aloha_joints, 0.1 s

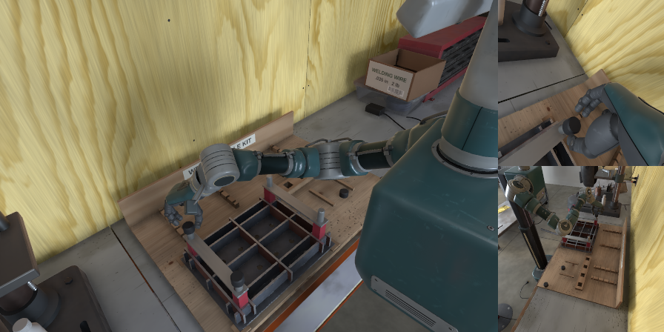R joints 53 9 -63 101 26 -86 44, 522 147 180, 3 -1 -100, 90 44 3, 39, tips 15 19 124, 24 74 125, 6 73 125, -10 41 64, -21 39 58. Torso joints 796. Base. Camera 25 371 749, 58 -53 -62, -70 -71 -6
[0.929, 0.149, -1.106, 1.756, 0.447, -1.509, 0.772, 0.41, 0.015, 0.019, 0.124, 0.024, 0.074, 0.125, 0.006, 0.073, 0.125, -0.010, 0.041, 0.064, -0.021, 0.039, 0.058, 0.796, 0.000, 0.000, 0.000]

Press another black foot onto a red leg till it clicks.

[0.944, 0.144, -1.095, 1.763, 0.461, -1.530, 0.769, 0.41, 0.015, 0.020, 0.124, 0.023, 0.073, 0.125, 0.007, 0.074, 0.125, -0.010, 0.041, 0.066, -0.022, 0.040, 0.059, 0.796, 0.000, 0.000, 0.000]
